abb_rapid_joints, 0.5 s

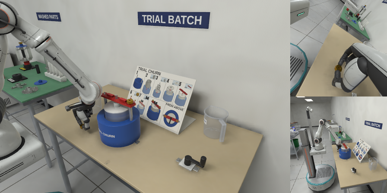R joints 26 18 130 29 63 -157, 420 -37 24, -1 0 -100, 18 98 0, 9, tips 25 44 154, 25 88 156, 9 62 92, -14 58 82, -31 58 74. Torso joints 458. Base. Camera -45 -884 641, 69 58 -44, 63 -78 -3
MoveAbsJ [25.8,18.1,129.9,28.7,63.2,-157.1], vmax, fine, tool0;
g_MoveTo 9.2;
Set_thumb [24.7,44.2,154.1];
Set_index [25.0,87.6,155.9];
Set_middle [9.2,61.8,91.7];
Set_ring [-14.3,58.0,81.6];
Set_little [-30.6,58.2,73.9];
Set_torso [458.0];
Set_base [0.0,0.0,0.0];

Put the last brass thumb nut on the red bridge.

MoveAbsJ [26.6,3.3,129.7,21.7,72.9,-144.4], vmax, fine, tool0;
g_MoveTo 0.0;
Set_thumb [26.5,62.0,146.3];
Set_index [28.0,70.6,147.5];
Set_middle [9.2,64.1,89.1];
Set_ring [-14.3,60.2,80.0];
Set_little [-30.4,58.9,72.8];
Set_base [0.1,0.1,0.0];
